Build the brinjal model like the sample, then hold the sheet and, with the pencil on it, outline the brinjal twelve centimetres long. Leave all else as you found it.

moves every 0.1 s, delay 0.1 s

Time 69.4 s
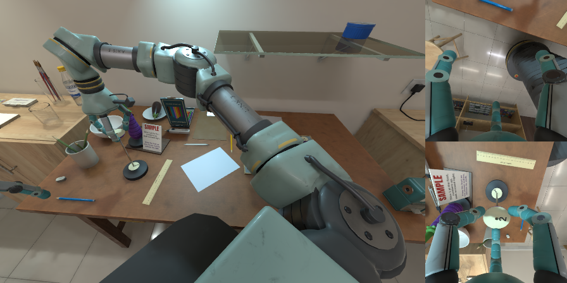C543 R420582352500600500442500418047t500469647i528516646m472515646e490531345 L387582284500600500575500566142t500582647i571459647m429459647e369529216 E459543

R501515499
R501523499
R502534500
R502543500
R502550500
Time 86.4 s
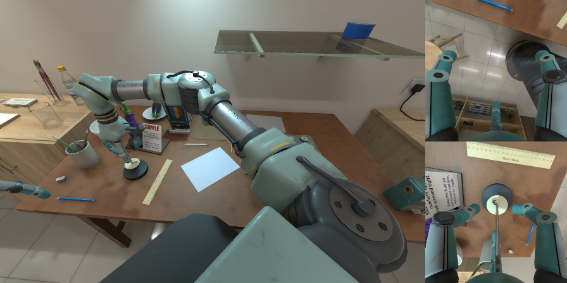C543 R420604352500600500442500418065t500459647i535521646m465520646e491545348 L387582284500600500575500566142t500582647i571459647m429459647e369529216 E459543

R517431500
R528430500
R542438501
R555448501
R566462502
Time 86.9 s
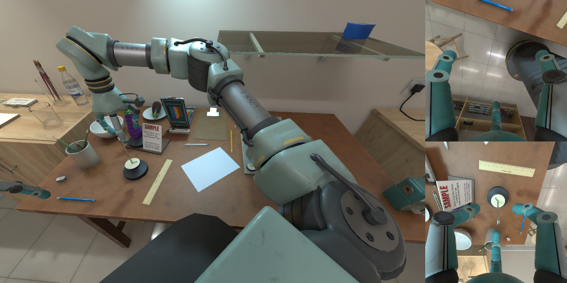C543 R429579353500600501442500418066t500459647i536521646m464521646e498529349 L387582284500600500575500566142t500582647i571459647m429459647e369529216 E459543

R573474502
R576485502
R578491502
R578495501
R579497501
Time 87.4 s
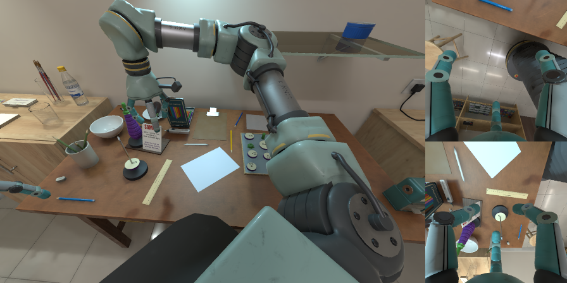C543 R457571354499600501442500418066t500459647i536521646m464521646e524523355 L387582284500600500575500566142t500582647i571459647m429459647e369529216 E459543

R578504501499500499500
R576511502
R573522502
R570530504
R567537506
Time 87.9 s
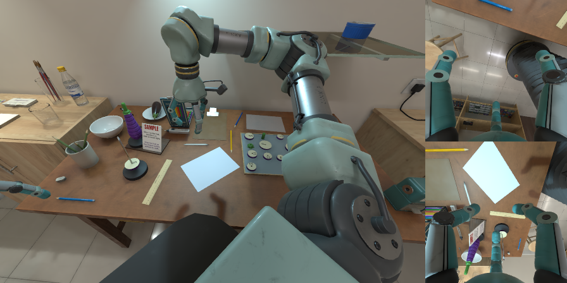C543 R487575355500600500442500418066t500459647i536521646m464521646e553527356 L387582284500600500575500566142t500582647i571459647m429459647e369529216 E459543

R564541509
R563543511
R562543513
R562543515
R562542516
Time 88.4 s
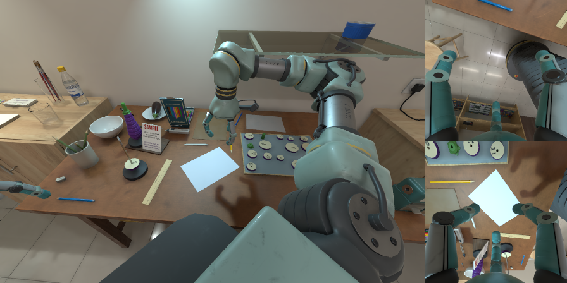C543 R512591359500600500442500418066t500459647i536521646m464521646e579540350 L387582284500600500575500566142t500582647i571459647m429459647e369529216 E459543

R563541517
R563540518
R563537521
R563533525
R562526532
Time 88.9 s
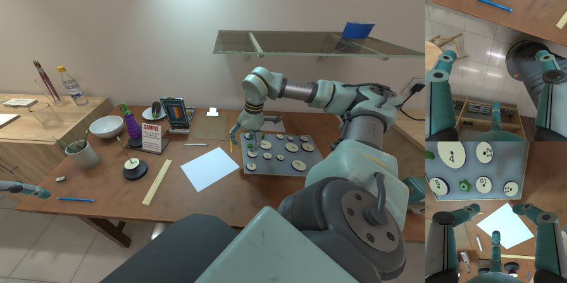C543 R536608367500600499442499418066t500459647i536521646m464521646e598550338 L387582284500600500575500566142t500582647i571459647m429459647e369529216 E459543

R561520539
R558515545
R554513546
R541516536
R527519524
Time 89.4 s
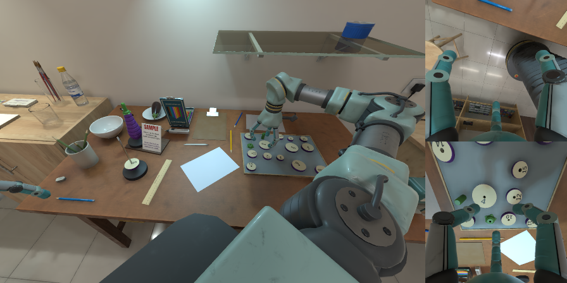C543 R559616383500600499442499418066t500459647i536521646m464521646e606553330 L387582284500600500575500566142t500582647i571459647m429459647e368529216 E459543

R513516511
hold
hold
hold
hold
hold
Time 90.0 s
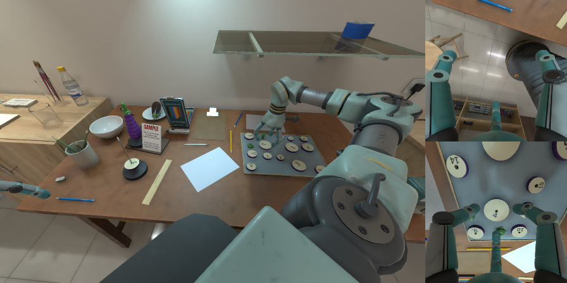C543 R564621387500600500442500418066t500459647i536521646m464521646e605553331 L387582284500600500575500566142t500582647i571459647m429459647e368529216 E459543

hold
hold
hold
R498498498
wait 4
R498504499500505500500
R497511498500510500500t500504500i497498500m503498500
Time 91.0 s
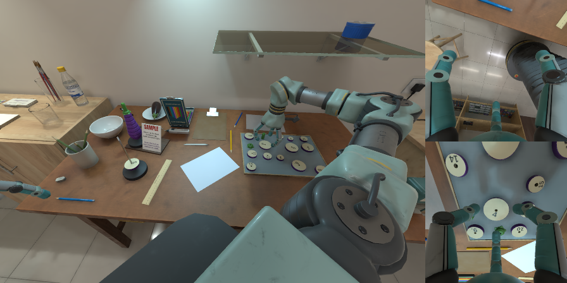C543 R563621387500600500442500418066t500459647i536521646m464521646e605553331 L387582284500600500575500566142t500582647i571459647m429459647e368529216 E459543

R497516498500510500500
R498518499500507500500t500505499i495497499m505497499
R500515499t500502500i499499500m501499500
R500511499t500499500
R501508499t500499501i500500501m500500501
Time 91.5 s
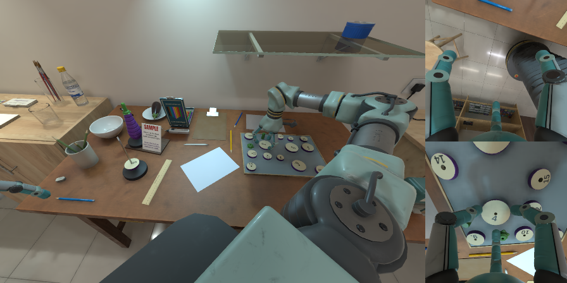C543 R562627387500600500435500424057t500464646i532518646m468518646e604554332 L387582284500600500575500566142t500582647i571459647m429459647e369529216 E459543

R500508498t500499500
hold
hold
Rt500501500i495498500m505498500
hold
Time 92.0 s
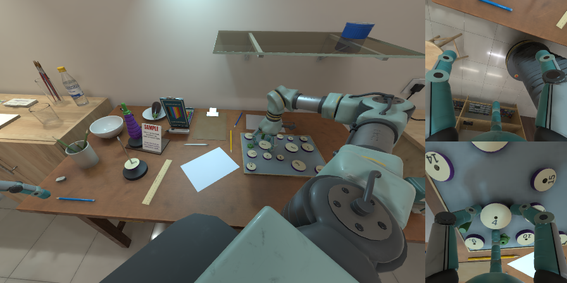C543 R562629388500600500434500425059t500462647i533518646m468518647e604554333 L387582284500600500575500566142t500582647i571459647m429459647e369530217 E459543

R501503499i499501500m505498500
Rm505498500
Rm505498500
Ri499501500
Rm505497500
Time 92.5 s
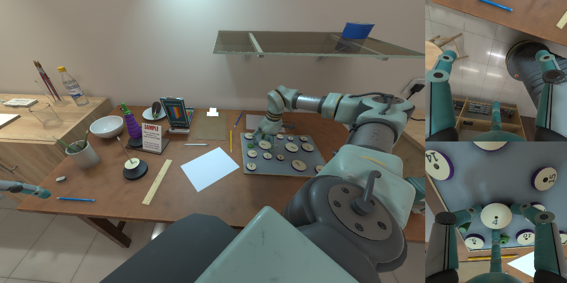C543 R562629388499600500434499425058t500463647i534518646m469517647e604554333 L387582284500600500575500566142t500582647i571459647m429459647e369530217 E459543

Ri499501500
Rt500502499i498501500m502499499
Rt500505499i494498499m506497498
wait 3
R501498498
R501494498
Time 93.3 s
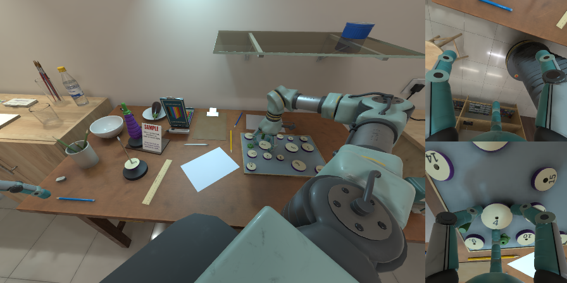C543 R562629388500600500434500425055t500465646i533518646m471516646e604554333 L387582284500600500575500566142t500582647i571459647m429459647e369529217 E459543

R501488499
R500482499
R499471498
R496464495
R487463489i496496499
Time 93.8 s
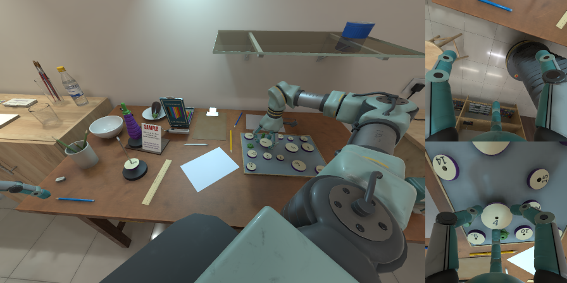C543 R562624387500600500434500425054t500465646i533518646m471516646e604553332 L387582284500600500575500566142t500582647i571459647m429459647e368529216 E459543

R477469482
R468478475
R463485471
R461488469500499500500
R460489469
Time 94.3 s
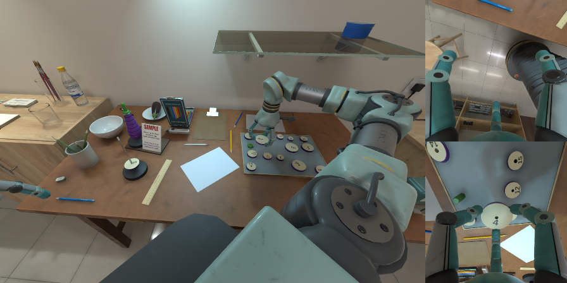C543 R552614380500600500434500425054t500464647i533517646m472516646e605553331 L387582284500600500575500566142t500582647i571459647m429459647e368529216 E459543

R460488470
R459487472
R458484474
R458481476499499500500e477489520 Le500501502
R459478478
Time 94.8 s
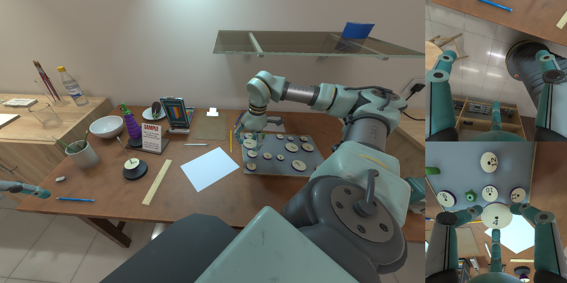C543 R536610369500600500435500424054t500464647i533517646m472516646e600551336 L387582284500600500575500566142t500582647i571459647m429459647e369529216 E459543

R459475480
R460473483500499500500m503499500
R460471485
R461469487
R461468488500499500500
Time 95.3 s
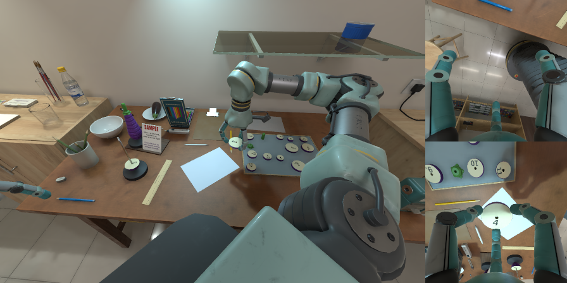C543 R521600362500600500436500423055t500464647i533517646m471517647e590547344 L387583284500600500575500566142t500582647i571459647m429459647e369530216 E459543

R461467489
R461467489500498500500e462477517
R460468490
R460469490
R459469491500499501500
